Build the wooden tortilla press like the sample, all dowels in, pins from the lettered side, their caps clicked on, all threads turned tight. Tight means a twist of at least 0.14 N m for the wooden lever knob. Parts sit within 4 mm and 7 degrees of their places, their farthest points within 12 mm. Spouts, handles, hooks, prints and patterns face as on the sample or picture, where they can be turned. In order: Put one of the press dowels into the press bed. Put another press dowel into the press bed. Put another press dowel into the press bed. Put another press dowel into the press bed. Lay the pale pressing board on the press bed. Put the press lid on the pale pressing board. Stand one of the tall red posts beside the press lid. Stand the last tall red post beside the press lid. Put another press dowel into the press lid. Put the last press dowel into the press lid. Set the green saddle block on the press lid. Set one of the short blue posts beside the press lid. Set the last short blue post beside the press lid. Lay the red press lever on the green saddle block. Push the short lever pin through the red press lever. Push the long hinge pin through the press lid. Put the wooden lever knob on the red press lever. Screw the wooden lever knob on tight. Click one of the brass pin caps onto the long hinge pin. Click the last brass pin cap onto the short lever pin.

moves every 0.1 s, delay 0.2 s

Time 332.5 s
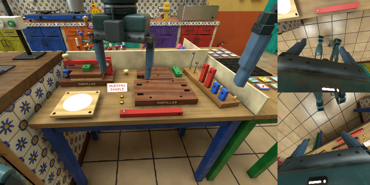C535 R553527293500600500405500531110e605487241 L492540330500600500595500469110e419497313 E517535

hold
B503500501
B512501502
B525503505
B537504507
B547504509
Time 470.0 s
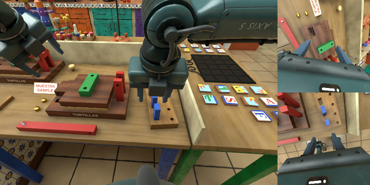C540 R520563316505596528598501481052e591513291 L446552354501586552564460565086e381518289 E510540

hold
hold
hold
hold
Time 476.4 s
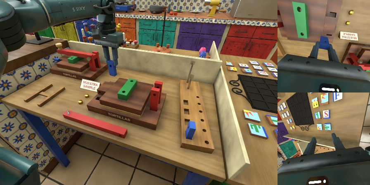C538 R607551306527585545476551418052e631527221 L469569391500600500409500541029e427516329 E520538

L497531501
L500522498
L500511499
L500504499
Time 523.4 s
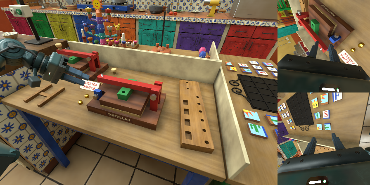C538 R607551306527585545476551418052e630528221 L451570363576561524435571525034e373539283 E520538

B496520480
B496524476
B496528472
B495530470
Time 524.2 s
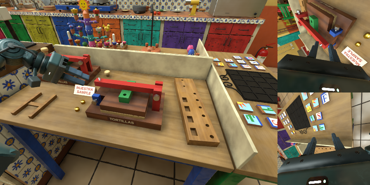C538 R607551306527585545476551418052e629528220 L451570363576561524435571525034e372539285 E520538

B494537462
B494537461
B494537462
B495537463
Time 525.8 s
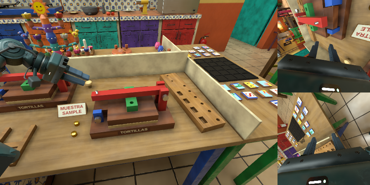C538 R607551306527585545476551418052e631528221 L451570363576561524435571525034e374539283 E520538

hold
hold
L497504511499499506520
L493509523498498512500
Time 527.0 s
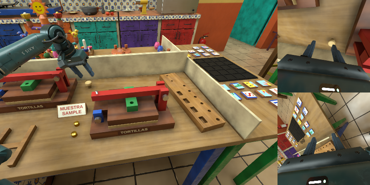C538 R607551306527585545476551418052e631528221 L438584397521595524403518515054e393546314 E520538

L494514511500499508500
L497509504
L499504501
hold
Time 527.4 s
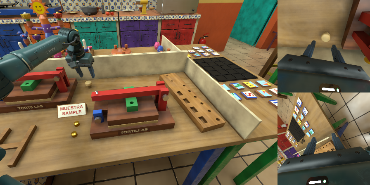C538 R607551306527585545476551418052e631528221 L435591406503597524401500512054e405546324 E520538

hold
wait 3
L499509498
L498518496
L498522497
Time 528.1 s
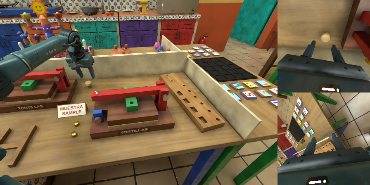C538 R607551306527585545476551418052e630528221 L434593406503597524401500512054e405547323 E520538

L500520499
L500515500
L500509501500500499460
L500504500500500500460
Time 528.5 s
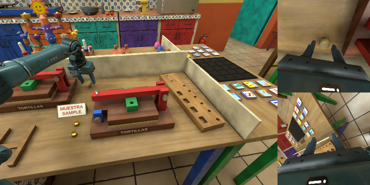C538 R607551306527585545476551418052e631528221 L434602405503597524401500512054e404550322 E520538

L501501500500500500460
L501500500500500500460
L500500500500500500464
hold
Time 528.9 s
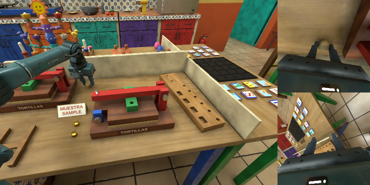C538 R607551306527585545476551418052e631528221 L434603405503597524401500512034e404550322 E520538

L500498500
L500489500
L501478499
L505468491500499500500
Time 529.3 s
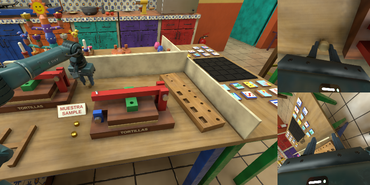C538 R607551306527585545476551418052e631528221 L434601405503597524401500512034e404549322 E520538

L509462482500497500500
L513457473500496500500
L517453467499496500500
L519452464499495500500
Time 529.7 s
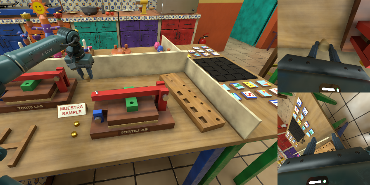C538 R607551306527585545476551418052e631528221 L438585398502597525400500509034e400545320 E520538

L520452464499495500500
L520456464499495500500
L521461462499495500500
L524474456500494500500
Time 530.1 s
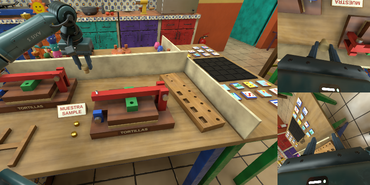C538 R607551306527585545476551418052e631528221 L446564382500597525400500501034e398539318 E520538

L528486449500493499500e497489496
L529499447499493499500e496488495
L527508450499493500500
L521517463499495500500
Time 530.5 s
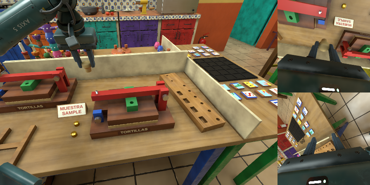C538 R607551306527585545476551418052e631527221 L457556361498597525400501491034e396534317 E520538

L513521478499497500500
L506518490
L502511497
hold
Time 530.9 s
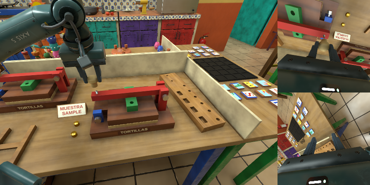C538 R607551306527585545476551418052e631527221 L463564349497597525401500486034e396536317 E520538

hold
hold
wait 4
L500502501500500499500
L501505501
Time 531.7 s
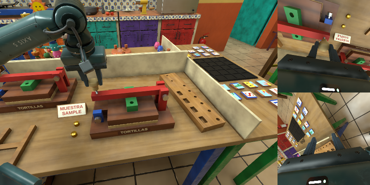C538 R607551306527585545476551418052e631527221 L463565349497597524401500486034e396536317 E520538

L500508501
L500509500
L500508500
L500509500
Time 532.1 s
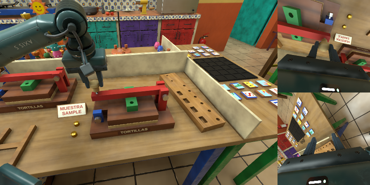C538 R607551306527585545476551418052e631527221 L463567350498597525401501486034e395537316 E520538

hold
hold
L500503500
L500497500
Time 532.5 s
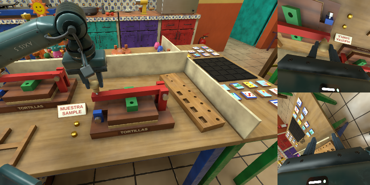C538 R607551306527585545476552418052e631528221 L463568350498597525401502486034e395537316 E520538

L500495500
L500494500
L500496500
hold
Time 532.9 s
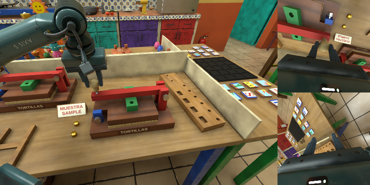C538 R607551306527585545476551418052e631527221 L463566350498597524401501486034e396537316 E520538

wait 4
L500501500
L501503500
L500507500
L500509500
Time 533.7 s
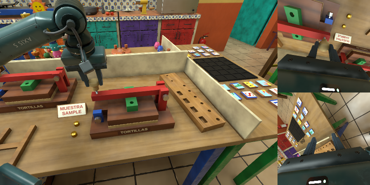C538 R607551306527585545476551418052e631527221 L463566350498597524401501486034e396537316 E520538

L500508500501500500500
L500508500
L500509500
hold
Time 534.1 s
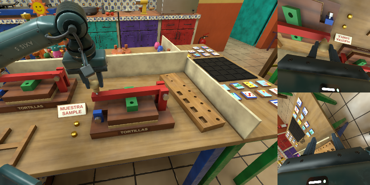C538 R607551306527585545476552418052e631528221 L463568350498597526401501486034e395538316 E520538

hold
L500503500
L500497500
L500494500
L500493500
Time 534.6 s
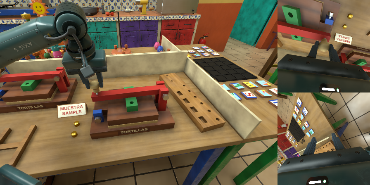C538 R607551306527585545476551418052e631528221 L463567350498597526401501486034e395537316 E520538

hold
L500499500
hold
hold
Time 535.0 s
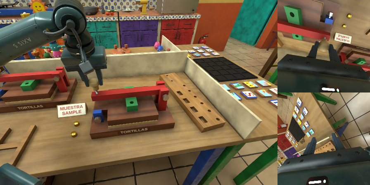C538 R607551306527585545476551418052e631527221 L463565350498597525401501486034e396537316 E520538

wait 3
L500502500
L500504500
L500507500
L500509500
L500508500
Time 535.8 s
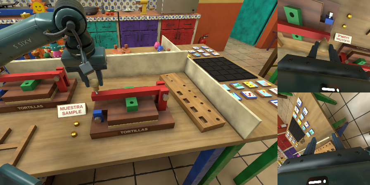C538 R607551306527585545476551418052e631527221 L463566350498597525401501486034e396537316 E520538

L500506501
hold
L500502500
hold
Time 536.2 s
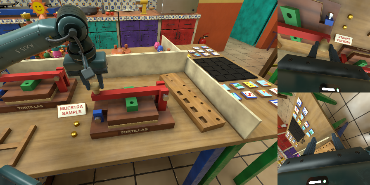C538 R607551306527585545476551418052e631527221 L463569350498597525401502486034e395538316 E520538

hold
L500502500500500501510
L500502500500500501509
hold
hold
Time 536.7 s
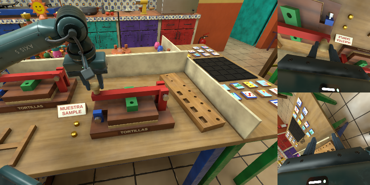C538 R607551306527585545476551418052e631527221 L463570350498597525401501486042e395538316 E520538

L501499499496500499500
L501499499490500498500
L500500499487501498500
L500500498486501498500
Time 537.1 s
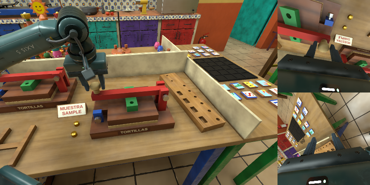C538 R607551306527585545476551418052e631527221 L463570349498598521401501486043e396538317 E520538

L500499498488500498500
L500499499493500499500
L500500500496500500500
hold
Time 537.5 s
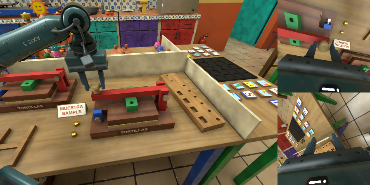C538 R607551306527585545476551418052e631527221 L463569349501600502401501486043e398538318 E520538

hold
hold
L500500500501500500487
hold
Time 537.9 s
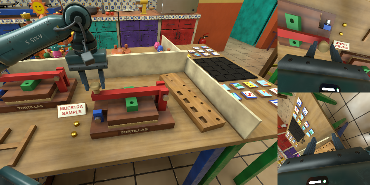C538 R607551306527585545476551418052e631527221 L463569349501600500401501486043e398539319 E520538

hold
hold
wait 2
L500500500500511500500e499497499
L500500500500532500500
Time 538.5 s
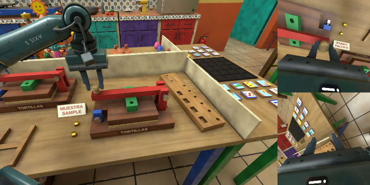C538 R607551306527585545476551418052e631527221 L463569349501600501401501486034e398539318 E520538

L500500500500546500500
L500500500500550500500
L500500500500551500500
L501500500501551500500
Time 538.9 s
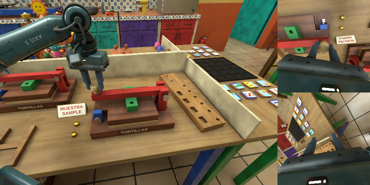C538 R607551306527585545476551418052e631528221 L463570349501600500407501536034e398539318 E520538

L501500500501551500500
L500500500500551500500e499498499
L500500500500551500500
L500500500501550500500
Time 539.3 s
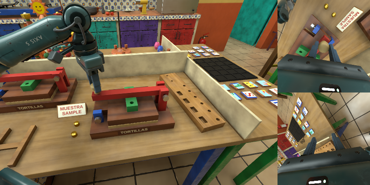C538 R607551306527585545476551418052e631528221 L463570349501600501458500591034e398539319 E520538

L500500500501551500500
L500500500500551500500
L500500500500550500500
L500499500500550500500
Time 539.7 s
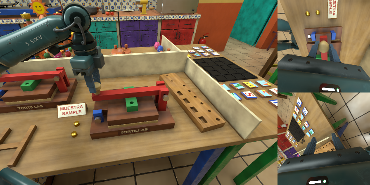C538 R607551306527585545476551418052e631528221 L463570349501600501534499594034e398540319 E520538

L500499500501551500500e499492498
L500500500501551500500
L500500500501551500500
L500500500500551500500
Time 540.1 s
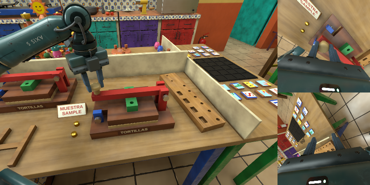C538 R607551306527585545476551418052e631528221 L463569349501600500590499545034e398538318 E520538

L500499500500551500500
L500499500501550500500e499499499
L500500500501550500500
L500500500500551500500
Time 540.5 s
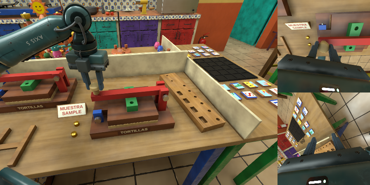C538 R607551306527585545476551418052e631528221 L463570349501600500595499469034e398539319 E520538

L500500500500539500500
L500499500500518500500
L500499500500505500500
hold
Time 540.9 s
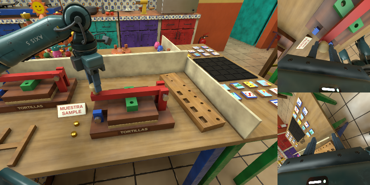C538 R607551306527585545476551418052e631527221 L463569349501600500559500419034e398540319 E520538

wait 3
L499499500
hold
hold
L499500499500500500510
L499500499500500500509
L500500500
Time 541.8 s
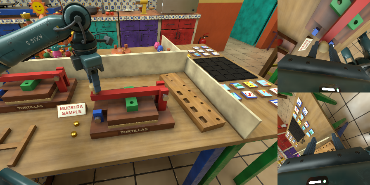C538 R607551306527585545476551418052e630527221 L463569349501600500557500418035e398540319 E520538

hold
L500501500500496500500
L500501500500478500500
L500500500500458500500
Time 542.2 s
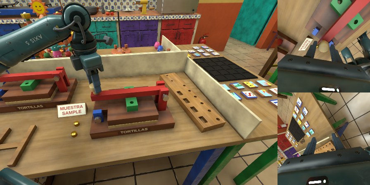C538 R607551306527585545476551418052e631527221 L463569349501600500558500418043e398540319 E520538

L500500500500449500500e499497499
L500500500499447499500
L500500500499447499500
L500500500499447500500
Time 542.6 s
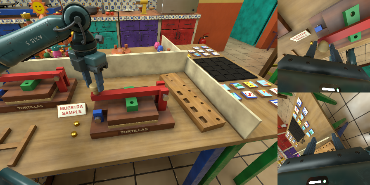C538 R607551306527585545476551418052e631527221 L463569349501600501595499468043e398539318 E520538

L500500500500447500500
L500500500500447500500e499497499
L500500500500447500500
L500500500499447500500
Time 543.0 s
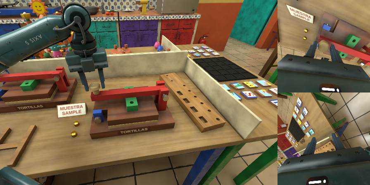C538 R607551306527585545476551418052e631527221 L463569349501600501589499546043e398538318 E520538

L500500500499447499500
L500500500500447499500e500496499
L500500500500447500500
L500500500499447500500
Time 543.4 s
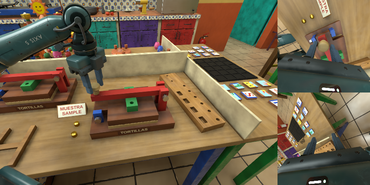C538 R607551306527585545476551418052e631528221 L463570349501600500528499596043e398538318 E520538

L500500500499447500500
L500500500500447500500
L500500500500447500500e499497499
L500500500500446499500
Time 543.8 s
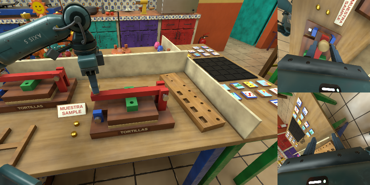C538 R607551306527585545476551418052e631527221 L463569349501600500459500591043e398537318 E520538

L500500500500447499500
L500500500499447500500
L500500500499447500500
L500500500499447500500e498495498
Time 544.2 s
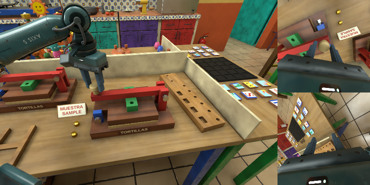C538 R607551306527585545476551418052e631528221 L463570349501600501403501524043e397537318 E520538

L500500500500447500500
L500499500500447500500
L500500500499447500500
L500500500499447499500
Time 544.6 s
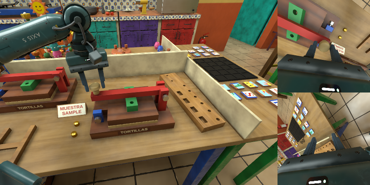C538 R607551306527585545476551418052e631527221 L463569349501600501416501446043e397535317 E520538

L500500500500447500500
L500500500500451500500
L501500500500470500500
L500500500499489500500
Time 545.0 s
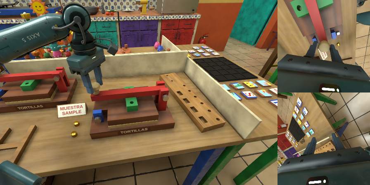C538 R607551306527585545476551418052e631527221 L463569349501600501480501402043e397535317 E520538

hold
hold
L500500500500501500487
hold
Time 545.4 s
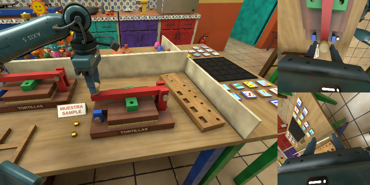C538 R607551306527585545476551418052e631527221 L463569349501600500498500400043e397535317 E520538

hold
hold
L500500500500504500500
L500500500501522500500
